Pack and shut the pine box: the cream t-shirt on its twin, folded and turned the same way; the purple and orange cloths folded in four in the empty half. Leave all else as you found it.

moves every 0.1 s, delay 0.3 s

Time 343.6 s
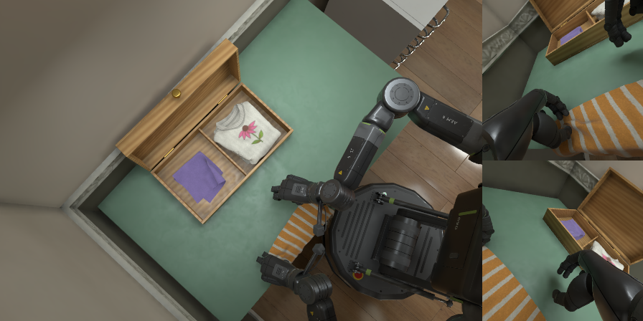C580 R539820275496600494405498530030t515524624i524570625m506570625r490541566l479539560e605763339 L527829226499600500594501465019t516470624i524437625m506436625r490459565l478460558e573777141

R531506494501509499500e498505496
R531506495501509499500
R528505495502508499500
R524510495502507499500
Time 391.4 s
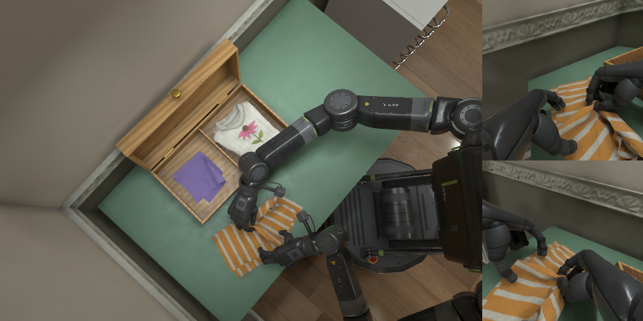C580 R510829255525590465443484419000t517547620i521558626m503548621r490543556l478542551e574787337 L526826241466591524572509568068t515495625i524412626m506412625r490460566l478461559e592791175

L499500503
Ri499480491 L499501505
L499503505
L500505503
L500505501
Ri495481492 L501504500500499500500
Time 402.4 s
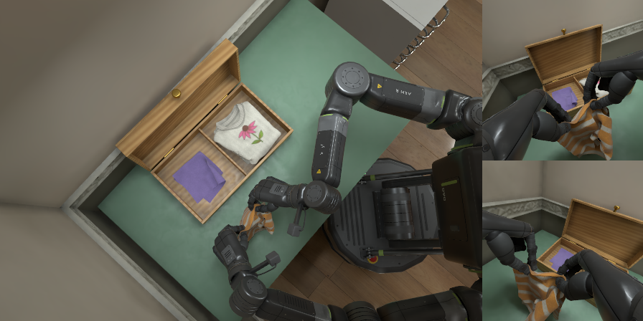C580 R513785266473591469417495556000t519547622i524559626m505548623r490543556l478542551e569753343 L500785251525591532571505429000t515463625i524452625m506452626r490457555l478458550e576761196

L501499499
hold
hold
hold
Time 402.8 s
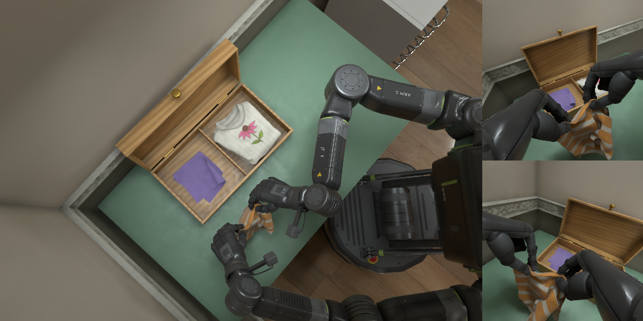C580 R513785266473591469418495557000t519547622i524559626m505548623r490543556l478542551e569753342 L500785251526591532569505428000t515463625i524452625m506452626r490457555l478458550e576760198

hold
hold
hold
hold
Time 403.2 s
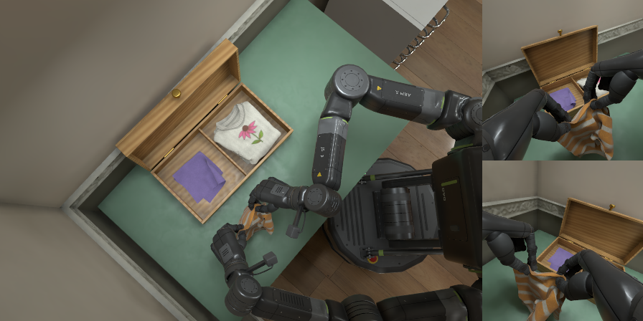C580 R513785266473591469418495557000t519547622i524559626m505548623r490543556l478542551e569753342 L500785251526591532569505428000t515463625i524452625m506452626r490457555l478458550e576760198

hold
hold
R501499500
R502499499 L503499498 B501500499
R504499496500499500500 L505499496500499500500 B502501496
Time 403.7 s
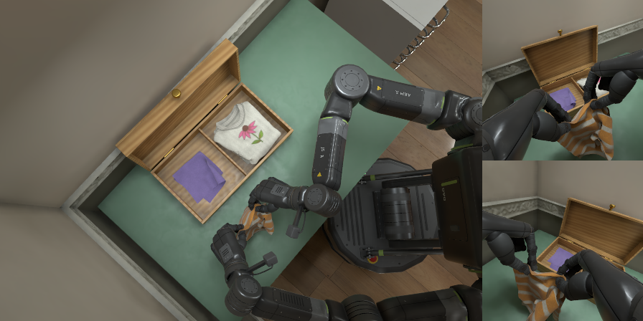C580 R513785266473591469418495557000t519547622i524559626m505548623r490543556l478542551e569753342 L500785251526591532569505428000t515463625i524452625m506452626r490457555l478458550e576760198

R505499494e499497497 L507499493 B504501494
R506499492500498500500 L508499491500498500500 B506502491
R508499490500498500500 L510499488500497500500e505507478 B508502489
R510499488500497500500 L512499487500497500500e507507475 B509502486
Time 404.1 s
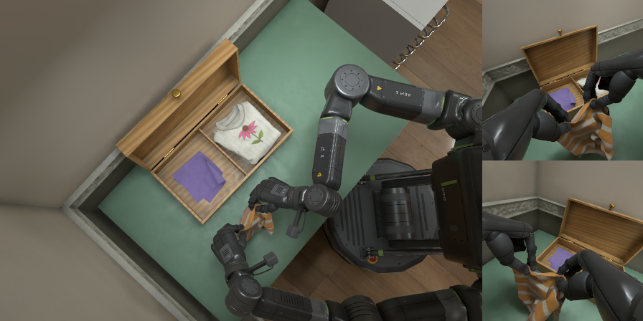C580 R514785266473591469418495557000t519547622i524559626m505548623r490543556l478542551e569753342 L500785251526591532569505428000t515463625i524452625m506452626r490457555l478458550e575762195

R512499486500496500500 L514498485500497500500 B510502484
R513499485500496500500 L515499484500497500500t502478492i496510496m499510495 B511503482
R514498484500496500500 L516498482500496500500t502475489i496512495m498512493 B512504481
R514499482500496500500 L517499479500496500500t503471487i496514494m498514492 B513504480
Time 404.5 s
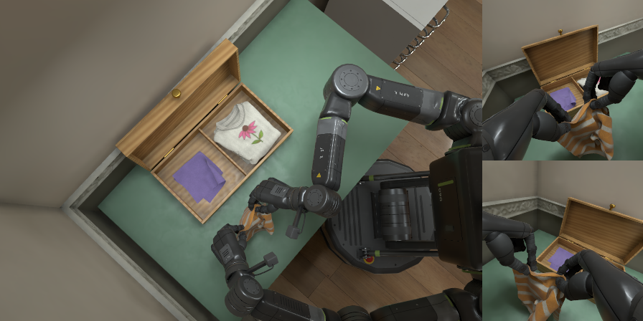C580 R513785266473591469418495557000t519547622i524559626m505548623r490543556l478542551e568752342 L500785251526591532569505428000t515463625i524452625m506452626r490457555l478458550e571765187

R515499481500495500500 L519499478500495500500t503468485i495515493m496515491 B514503478
R516499480500495500500 L520499478500495500500t504465483i495517492m497516490 B515503476
R517499481500495500500 L520499477500495500500t505462480i497520490m497517488 B515504475
R517500480500495500500 L520499477500495499500 B515505476
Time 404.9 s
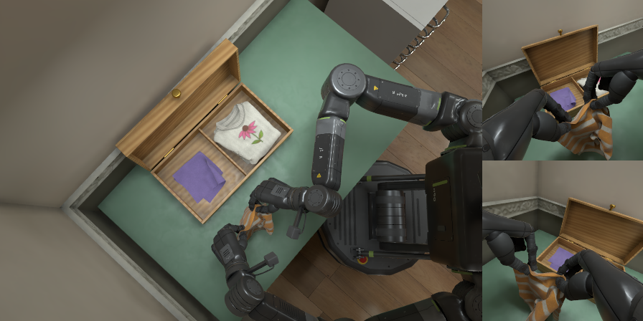C580 R514785265473591469418495557000t519547622i524559626m505548623r490543556l478542551e566752342 L501785250526591531569505428000t515463625i521451625m506453626r490457555l478458550e566769179

R518499479500495500500e497497489 L521498476500495499500 B516504476
R518498479500495500500 L521499476500495500500i494519491 B516504476
R516498481500495500500 L520499478500495500500e517501471 B516504476
R516499481499495500500 L520499479500496500500e517500472 B515504476
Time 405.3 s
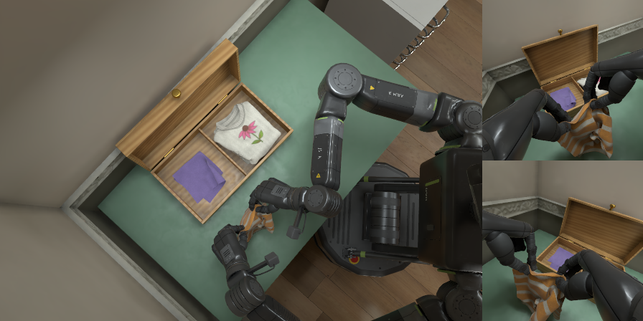C580 R514785265473591469418495557000t519547622i524559626m505548623r490543556l478542551e564752343 L501785250526591532570505429000t516462625i524451625m507453626r490457555l478458550e560773171

R516499481500495500500 L519498479500496500500t503466483i495516492m497516490 B514504477
R516499482500495500500 L518499480500496499500t502470486i495514493m498514491 B514504478
R515498484500495500500 L517498481500496499500t501478491i497511495m498510494 B513503480
R514499485500496500500 L516499483500496500500t501479492i496510496 B512503481
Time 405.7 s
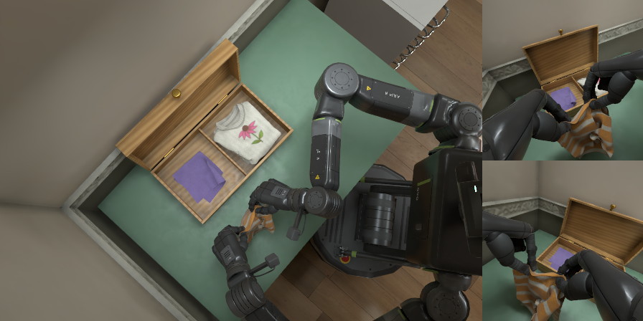C580 R513785265473591469418495557000t519547622i524559626m505548623r490543556l478542551e561752343 L501785250525591532569505428000t516462625i523452625m507453626r490457555l478458550e554773164

R512499487500496500500 L515499486500497500500t500481493i495509496m499509495 B510503483
R511498488500497500500 L514498487500497500500 B510503485
R510499489500497500500 L511498487500497500500 B508502487
R508499492e499496496 L509499490 B507502489
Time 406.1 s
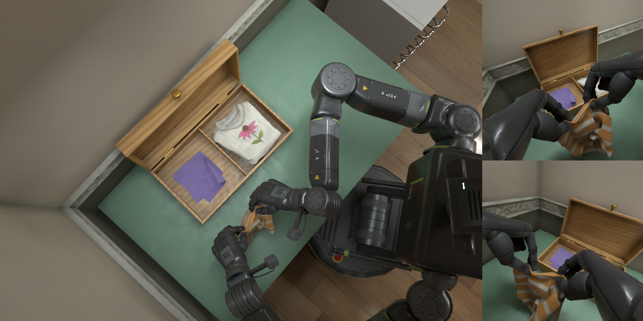C580 R514785265473591470418495557000t519547622i524559626m505548623r490543556l478542551e559752343 L501785250526591532570505428000t517462625i525451625m508453626r490457555l478458550e549773160

R507499495499499500500e499497496 L507499493500499500500 B505501492
R505498496499499500500 L506498496500499500500 B504501495
R503499498500499500500 B502500497
R502498500 L502498500
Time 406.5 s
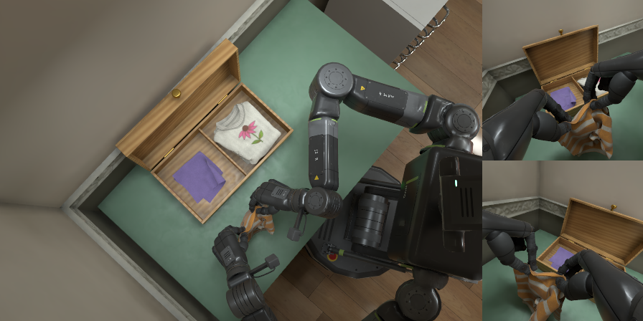C580 R514785265473591470418495557000t519547622i524559626m505548623r490543556l478542551e558751344 L501785250526591532569505428000t517463625i525452625m508453626r490457555l478458550e547772158

L501499500
hold
hold
hold
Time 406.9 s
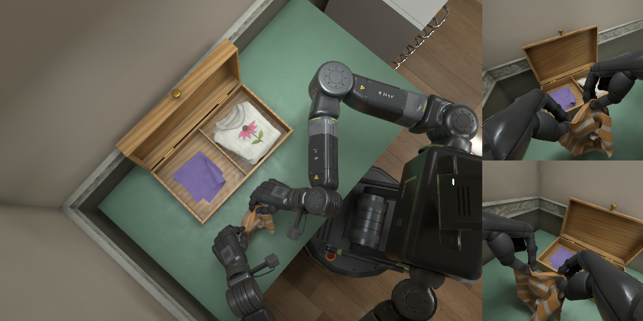C580 R514785265473591469418495557000t519547622i524559626m505548623r490543556l478542551e558751344 L501785250526591532570505428000t517463625i525452625m508453626r490457555l478458550e547772158

hold
hold
hold
hold
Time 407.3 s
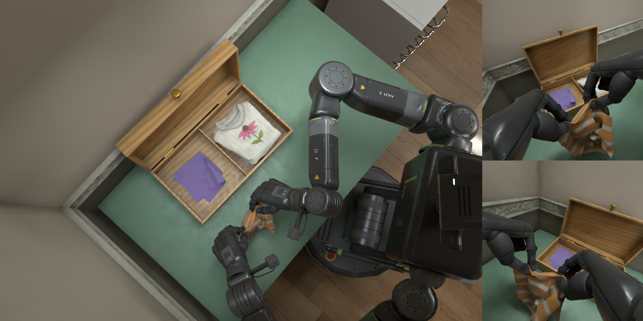C580 R514785265473591469418495557000t519547622i524559626m505548623r490543556l478542551e558751344 L501785250526591532570505428000t517463625i525452625m508453626r490457555l478458550e547772158

hold
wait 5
R498503504 L498502504
R494507508 L494506508
R490510511 L490510511
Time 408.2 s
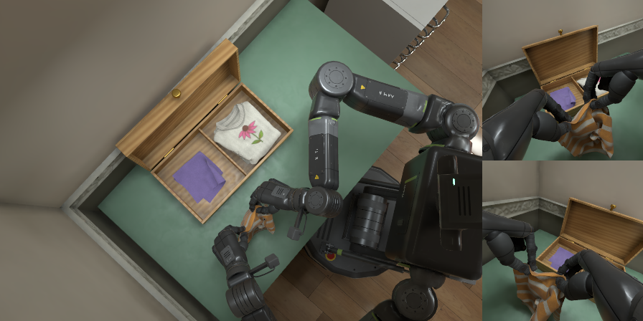C580 R514785265473591469418495557000t519547622i524559626m505548623r490543556l478542551e558751344 L501785250526591532570505428000t517463625i525452625m508453626r490457555l478458550e547772158

R489510512 L489511512500501500500
R489511512500501500500 L489512513
R489512512 L489512513
R488513514500501501500 L489513514500500501500
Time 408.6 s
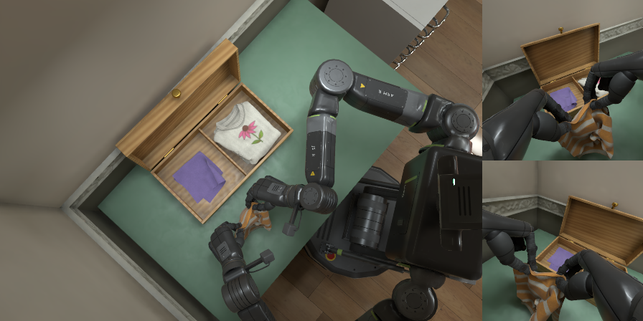C580 R510789269473591469418495557000t519547622i524559626m505548623r490543556l478542551e559754347 L497789253526591532569505428000t517463625i525452625m508453626r490457555l478458550e544774162

R488513515 L487513515
R487514516500500501500 L486514516
R486514517e504505509 L486513517501500501500
R485514516500501501500 L485513517501501501500
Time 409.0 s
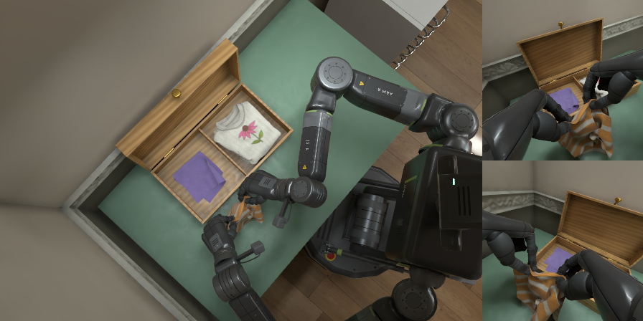C580 R505795274472591470418494558000t519547621i524559626m505548623r490543556l478542551e560757350 L492795259526591532569505428000t517463625i525452625m508453626r490457555l478458550e541777167

R484512516 L484513516
R484513516501501501500 L482512517501501501500
R483513517501502501500 L482513517501501502500
R483513517 L483513517
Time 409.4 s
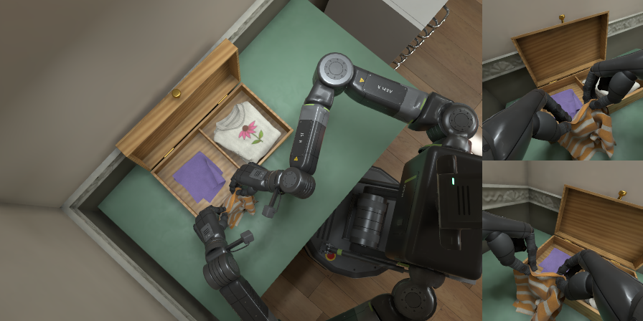C580 R498800280471591470419494558000t519547621i524559626m505548623r490543556l478542551e562760353 L485800265526591532568506427000t517463625i525452625m508453626r490457555l478458550e537780175

R483514517500501501500 L483514517
R483514518501500502500e503505504 L482513517501500501500
R483514517 L483514517501500502500
R483513517501500502500 L483514517501500502500
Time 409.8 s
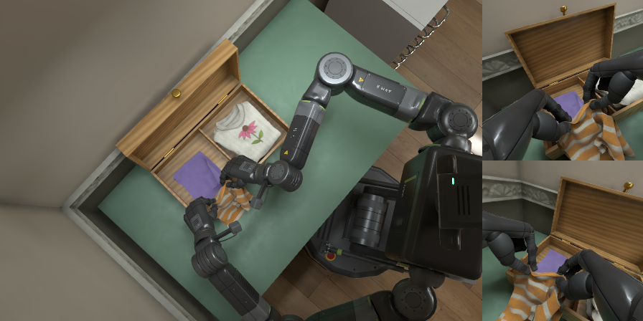C580 R491806286470591472420492560000t519547621i524559626m505548623r490543556l478542551e563763355 L477806272525591533567508426000t517463625i525452625m508453626r490457555l478458550e534783183

R484514517 L483514517501500502500
R483512517501500502500 L483511517
R483511517501500502500 L484510516502500501500
R484509516 L484510516502500502500
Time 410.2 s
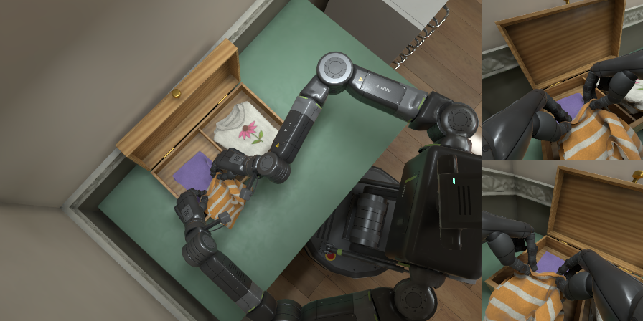C580 R483812293468591473420490559000t519547622i524559626m505548623r490543556l478542551e564766356 L470812278524591534567510426000t517463625i525452625m508453626r490457555l478458550e532784193

R484508516501501502500e499502499 L484509515
R484506515 L484506515501499502500
R484504515501500502500 L484504515
R486502514 L485502515501500501500
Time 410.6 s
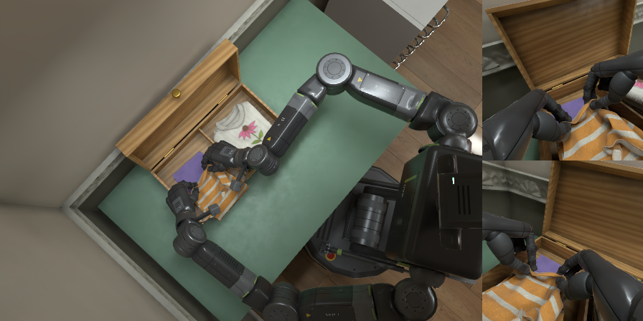C580 R476817299467591474420488559000t519547621i524559626m505548623r490543556l478542551e564768357 L463817285523591536566513426000t517463625i525452625m508453626r490457555l478458550e530784204

R487502514501500501500 L487501514501500501500
R488502513501500501500 L488502512
R489502511 L490502510501500502500
L494501507
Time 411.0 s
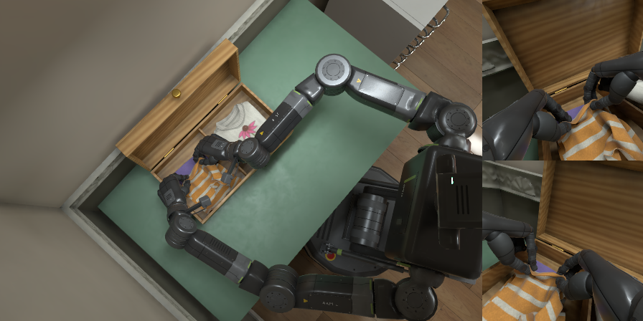C580 R469819305465590475420486559000t519547621i524559626m505548623r490543556l478542551e564769356 L456819290522590537566514427000t517463625i525452625m508453626r490457555l478458550e528780217

R499500502
hold
R501498500
hold
